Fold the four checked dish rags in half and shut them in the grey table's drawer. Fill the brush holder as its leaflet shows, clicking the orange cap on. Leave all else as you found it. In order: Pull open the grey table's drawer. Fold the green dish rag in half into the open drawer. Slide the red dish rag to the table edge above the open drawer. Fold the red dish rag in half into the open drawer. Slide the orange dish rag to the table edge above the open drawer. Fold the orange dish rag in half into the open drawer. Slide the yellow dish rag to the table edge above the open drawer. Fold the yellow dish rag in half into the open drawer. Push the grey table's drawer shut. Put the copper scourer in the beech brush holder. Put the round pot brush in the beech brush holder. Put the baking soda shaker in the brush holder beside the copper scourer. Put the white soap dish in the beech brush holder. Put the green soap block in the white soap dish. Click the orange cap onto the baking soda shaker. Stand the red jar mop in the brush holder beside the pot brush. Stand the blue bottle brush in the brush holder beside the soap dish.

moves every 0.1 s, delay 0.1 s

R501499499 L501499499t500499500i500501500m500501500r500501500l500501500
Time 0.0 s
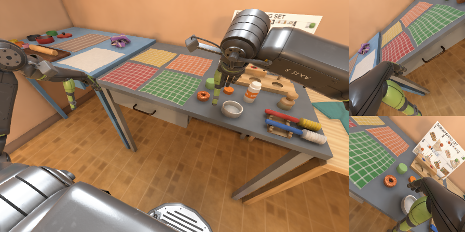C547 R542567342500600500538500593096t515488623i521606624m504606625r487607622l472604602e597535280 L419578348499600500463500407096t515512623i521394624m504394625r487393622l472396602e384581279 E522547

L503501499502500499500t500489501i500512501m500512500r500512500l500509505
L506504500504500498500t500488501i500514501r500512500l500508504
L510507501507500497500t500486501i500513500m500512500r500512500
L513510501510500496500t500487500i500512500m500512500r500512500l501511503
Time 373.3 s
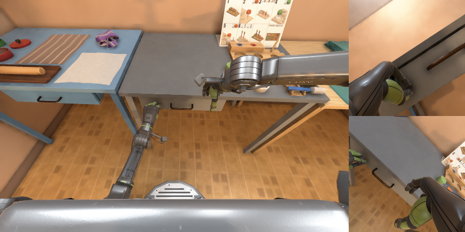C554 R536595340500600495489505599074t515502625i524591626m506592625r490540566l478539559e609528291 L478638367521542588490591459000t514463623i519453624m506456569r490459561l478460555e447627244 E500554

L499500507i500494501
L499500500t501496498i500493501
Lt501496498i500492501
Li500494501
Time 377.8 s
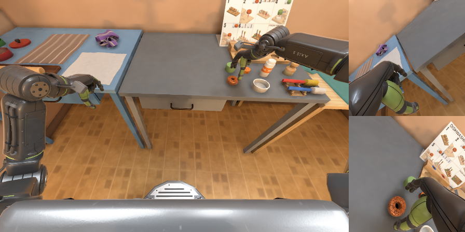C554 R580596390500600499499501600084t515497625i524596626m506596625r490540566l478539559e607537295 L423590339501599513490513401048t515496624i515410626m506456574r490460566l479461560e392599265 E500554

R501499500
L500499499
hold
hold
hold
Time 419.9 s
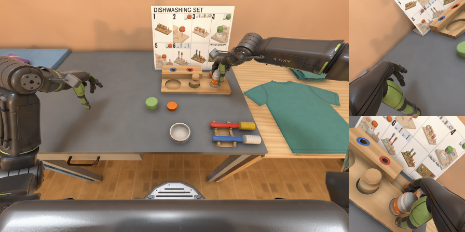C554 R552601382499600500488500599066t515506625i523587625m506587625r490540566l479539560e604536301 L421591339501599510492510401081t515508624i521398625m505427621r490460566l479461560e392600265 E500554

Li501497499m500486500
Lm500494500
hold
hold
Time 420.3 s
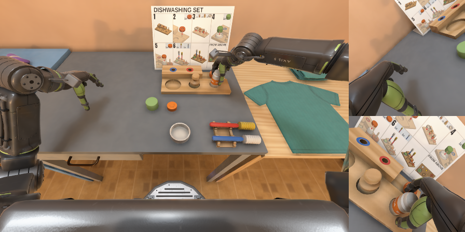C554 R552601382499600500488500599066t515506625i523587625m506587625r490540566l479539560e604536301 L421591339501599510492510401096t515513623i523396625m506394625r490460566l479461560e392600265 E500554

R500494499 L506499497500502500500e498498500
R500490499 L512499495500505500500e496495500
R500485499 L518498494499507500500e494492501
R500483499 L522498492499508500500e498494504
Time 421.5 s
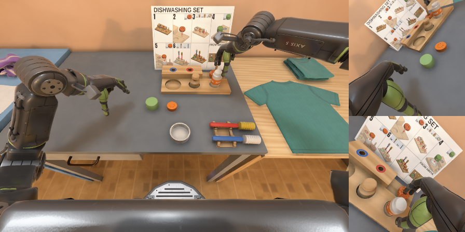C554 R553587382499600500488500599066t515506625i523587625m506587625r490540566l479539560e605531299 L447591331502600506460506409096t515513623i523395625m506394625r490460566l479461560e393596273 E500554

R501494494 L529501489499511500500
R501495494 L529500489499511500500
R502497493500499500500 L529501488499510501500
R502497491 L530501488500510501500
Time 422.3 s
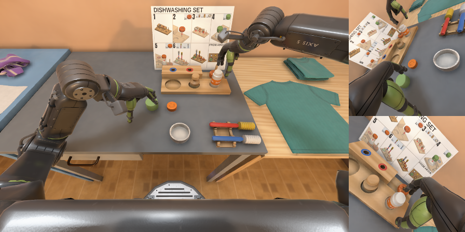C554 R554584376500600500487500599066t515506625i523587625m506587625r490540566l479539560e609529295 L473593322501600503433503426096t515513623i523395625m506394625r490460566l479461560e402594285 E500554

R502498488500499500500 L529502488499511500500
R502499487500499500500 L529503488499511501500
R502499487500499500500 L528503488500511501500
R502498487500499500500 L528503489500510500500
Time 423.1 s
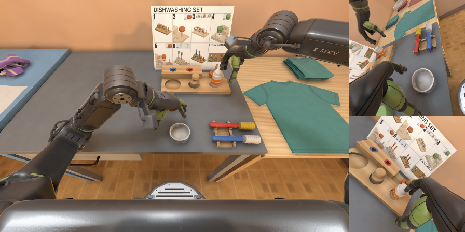C554 R555582364500600501485499599066t515506625i523587625m506587625r490540566l479539560e613529285 L497596312500600500413500451096t515513623i523395625m506394625r490460566l479461560e417594295 E500554

R500500491 L516509494500506499500
R500500493 L511508495500504499500
R499499496 L506504497
hold
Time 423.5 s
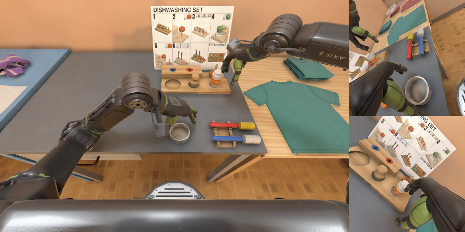C554 R556583360500600500486500599066t515506625i523587625m506587625r490540566l479539560e615530283 L504600310500600500409500458096t515513623i523395625m506394625r490460566l479461560e422597296 E500554

hold
hold
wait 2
R498499499 L498499499
R497499499
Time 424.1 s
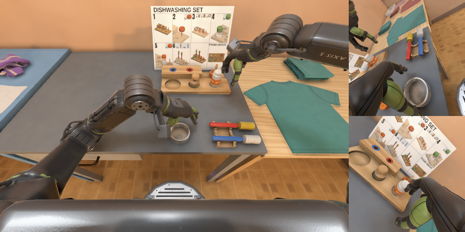C554 R556583360500600500486500599066t515506625i523587625m506587625r490540566l479539560e615530283 L505600310500600500409500458096t515513623i523395625m506394625r490460566l479461560e423597296 E500554

L498499499
hold
hold
L499501499
L499504499
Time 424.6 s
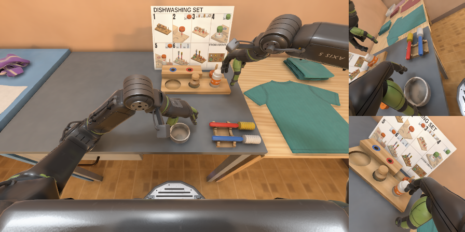C554 R555583360500600500485500599066t515506625i523587625m506587625r490540566l479539560e615529283 L505600310500600500409500458096t515513623i523395625m506394625r490460566l479461560e422597296 E500554

L499508499
L499511499500501500500
L499511500
L499511500
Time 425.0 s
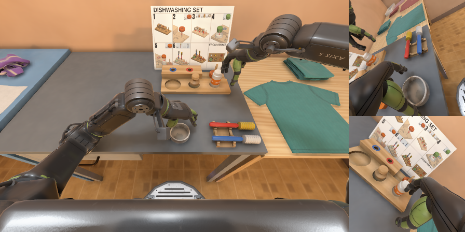C554 R555583360500600500485500599066t515506625i523587625m506587625r490540566l479539560e615530283 L505604310500600500409500459096t515513623i523395625m506394625r490460566l479461560e421599294 E500554

L499512499
L499511500
L498510499
L496509496
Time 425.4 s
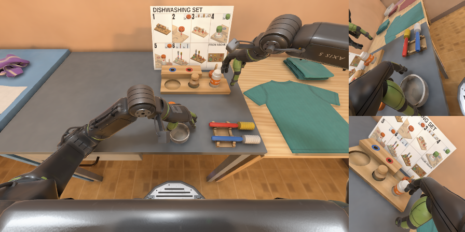C554 R556583360500600500486500599066t515506625i523587625m506587625r490540566l479539560e615529283 L505608311500600501409500459096t515513623i523395625m506394625r490460566l479461560e419600291 E500554

L496498497500500499500 B500500500
L495497496
hold
hold
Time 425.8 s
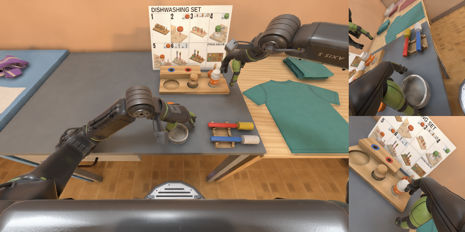C554 R552582358500600500485500599066t515506625i523587625m506587625r490540566l479539560e611528282 L502607309501600502409501459096t515513623i523395625m506394625r490460566l479461560e415600289 E500554

hold
L498499499500500500500
Le499494505
Le496491506
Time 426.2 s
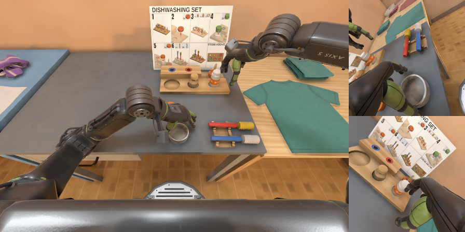C554 R552582359500600500485500599066t515506625i523587625m506587625r490540566l479539560e612528283 L502607310500600502409501459096t515513623i523395625m506394625r490460566l479461560e416600289 E500554

Le496490506
hold
hold
R500499499
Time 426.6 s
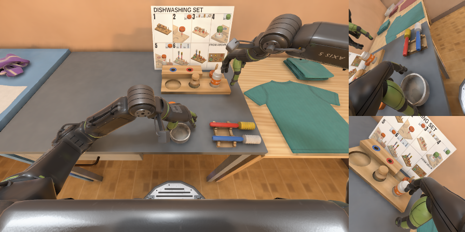C554 R556583362500600500484500599066t515506625i523587625m506587625r490540566l479539560e617530286 L506608313500600502409501458096t515513623i523395625m506394625r490460566l479461560e419598294 E500554

hold
Lt500494502i500506501m500506500
Lt500488502i500513501m500512500
Lt500488501m500512500
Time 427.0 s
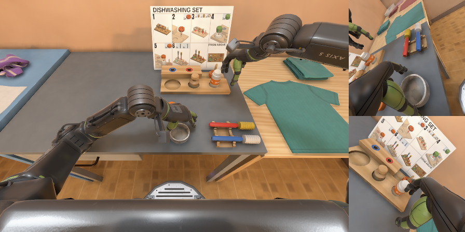C554 R555583360500600500486500599066t515506625i523587625m506587625r490540566l479539560e615530283 L505608311500600502409501459096t515511623i523397625m506395625r490460566l479461560e417597293 E500554

Lt500489500m500512500
Lt500504500i500507499m500511500
Lt500497501i500501500m500502500l500500499
Lt501488501i500503501m500502500r500500498l500500498
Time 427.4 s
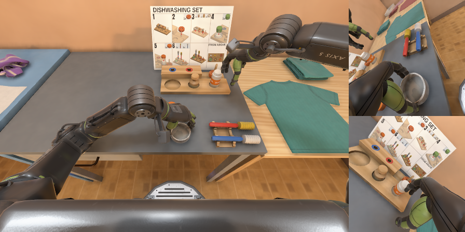C554 R555583360500600500486500599066t515506625i523587625m506587625r490540566l479539560e615530283 L505608311501600502409501459075t515501625i523409626m506411625r490460566l479461560e417597293 E500554

Lt501478500i500505501m500505500r500500497l501500497
Li499509500m500508499r500500497
Li499510500r500500497l501499497
Lt501483500i499511500m500509499r500500497
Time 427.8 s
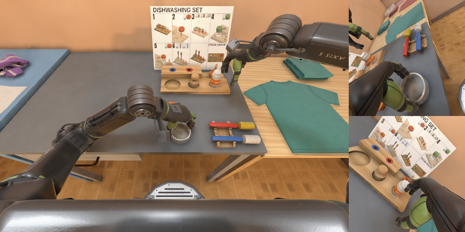C554 R555583360500600500485500599066t515506625i523587625m506587625r490540566l479539560e615530283 L505608311501600502409501459071t515497625i524409626m506412625r490460563l479461557e417597293 E500554

Lt501482499r500500497l500500498
Lr500500497l500500498
Lt500486500i500508500m500506499
Lt500496501i500502500m500502500r500500501l501500500
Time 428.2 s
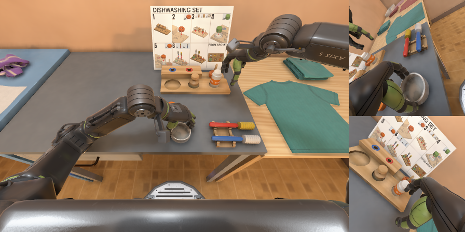C554 R555583360500600500486500599066t515506625i523587625m506587625r490540566l479539560e615530283 L505607311501600502409502459069t515496625i523411626m506413625r490460560l479461554e417597293 E500554

Lt500502500i500497500m500499500l500500501
Lt500504500i500495500m500496500
Lt500505500i500494500m500494500l500500501
Lt501513498i500488499m500480500r500500502l500500502
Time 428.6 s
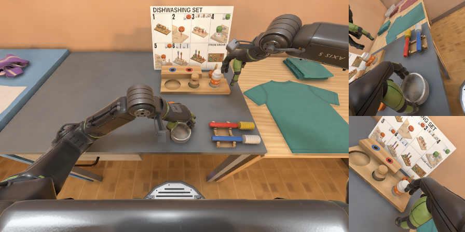C554 R555583360500600500485500599066t515506625i523587625m506587625r490540566l479539560e615530283 L505607311501600502409502459074t515499625i523408626m506412625r490460561l479461555e417597293 E500554

Lt501510498m500484500r500499504
Lt500505499m500491500l500500502
Lt500501500r500500502l500500502
Lm500501500r500500502
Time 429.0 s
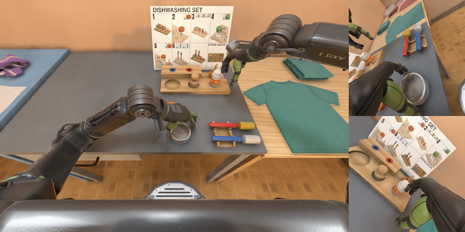C554 R555583360500600500485500599066t515506625i523587625m506587625r490540566l479539560e615530283 L505608311500600502409501459096t515510623i524396625m506395625r490460564l478461557e417597293 E500554

Ll500500502
hold
Ll501500501
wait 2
Le495492504
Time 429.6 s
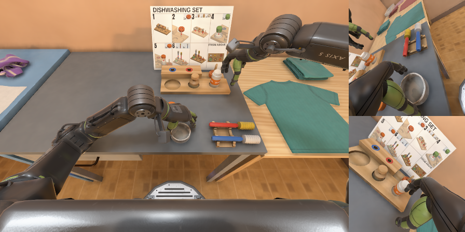C554 R555583360500600500486500599066t515506625i523587625m506587625r490540566l479539560e615530283 L505608311500600502409501459096t515510624i523396625m506395625r490460566l479461559e417597293 E500554

Le487479510
Le483469513
L499499499e483465513
Le485464512
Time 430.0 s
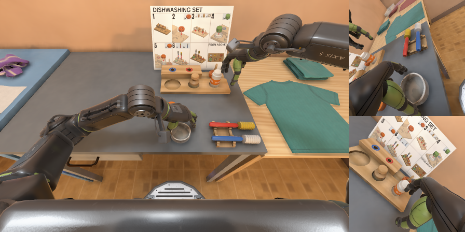C554 R555583360500600500486500599066t515506625i523587625m506587625r490540566l479539560e615529283 L505608311500600502409501459096t515510624i523396625m506395625r490460566l479461559e413590297 E500554

Le487464511
Le490463510
Le493461509
Le495463507
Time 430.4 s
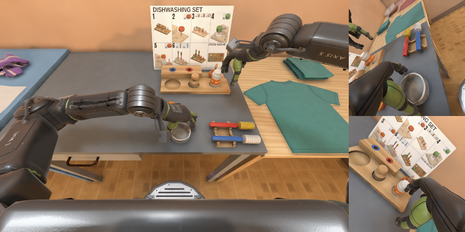C554 R555583360500600500485500599066t515506625i523587625m506587625r490540566l479539560e615529283 L505607311500600502409501460096t515510624i523396625m506395625r490460566l479461559e407574302 E500554

Le496463506
Le499464505
Le500475503
hold
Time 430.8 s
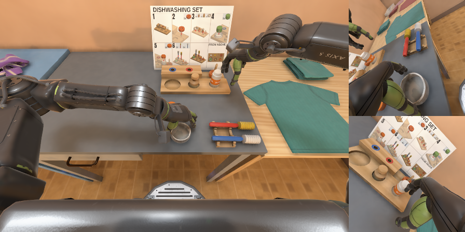C554 R555583360500600500485500599066t515506625i523587625m506587625r490540566l479539560e615529283 L505607311500600502409501460096t515510624i523396625m506395625r490460566l479461559e406558304 E500554

hold
hold
hold
L500501499
L500503499499499500500
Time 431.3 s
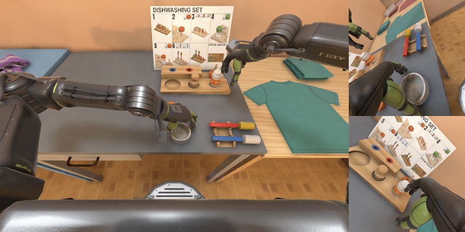C554 R555583360500600500485500599066t515506625i523587625m506587625r490540566l479539560e615530283 L505608311501600502409501460096t515510624i523396625m506395625r490460566l479461559e406555305 E500554

L500504498
L500504498499500500500
L500504498499500501500
L500503499
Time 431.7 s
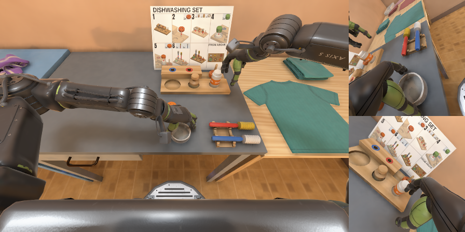C554 R555583360500600500486500599066t515506625i523587625m506587625r490540566l479539560e615530283 L505610311500600500409500459096t515510624i523396625m506395625r490460566l479461559e406557305 E500554

hold
L499500499
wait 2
Lt500492501i500506501m500506500
Lt500486501i500514501m500512500
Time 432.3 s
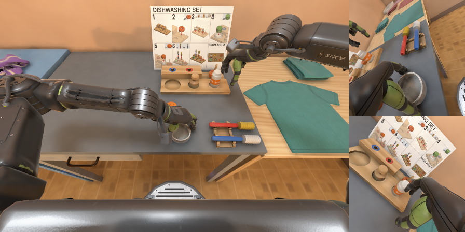C554 R555583360500600500486500599066t515506625i523587625m506587625r490540566l479539560e615530283 L505611310500600500409500459096t515510624i523397625m506396625r490460566l479461559e407557305 E500554

Lt500488500i500513500m500512500
Lt500491499i500510499m501512500
Lt500499500i500499500m501500500
Lt500491501i500502501m500501500r500500498l500500498
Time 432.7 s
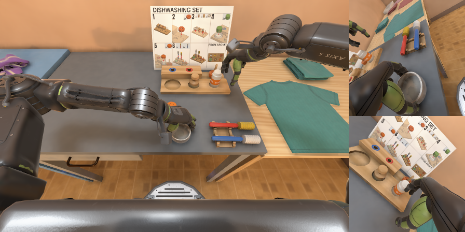C554 R554582359500600500485500599066t515506625i523587625m506587625r490540566l479539560e614529283 L504610309500600500409500458074t515499624i524409625m506410625r490460566l479461559e405557303 E500554

Lt501482501i499506501m500505500r500500497
Lt501481501i499509501m500508500l500500497
Lt501481499i499513500m500511499r500500497
Lr499500497l501499498
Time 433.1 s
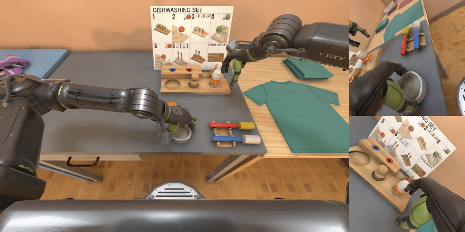C554 R555583360500600500485500599066t515506625i523587625m506587625r490540566l479539560e615530283 L505611310500600500409500459073t515496625i524408626m506408625r491460563l479461557e407557305 E500554

Lt501481499l501499498
Li499511500r500500497l500499498
hold
L499498499t501479499r500499497l500500498
L499493500
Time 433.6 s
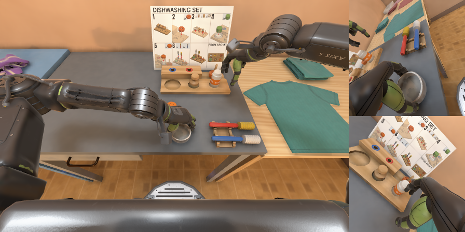C554 R554582359500600500485500599066t515506625i523587625m506587625r490540566l479539560e614529283 L504610309500600500409500458072t515497625i524409625m506410625r490460559l479459554e405557303 E500554

L499487500500499499500r500499498l500499498
L499482502
L499480504
L499481509r499499499
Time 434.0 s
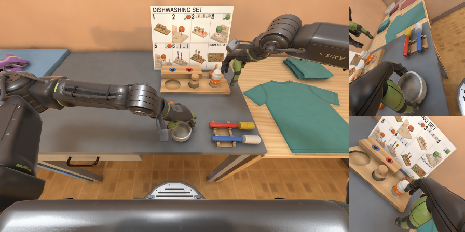C554 R554582359500600500485500599066t515506625i523587625m506587625r490540566l479539560e614529283 L504606310500600500410500457072t515497625i524409625m506410625r490459557l478459552e405554303 E500554

L498484514
L497486521
L496488525
Re500500500 L495489528e499493499
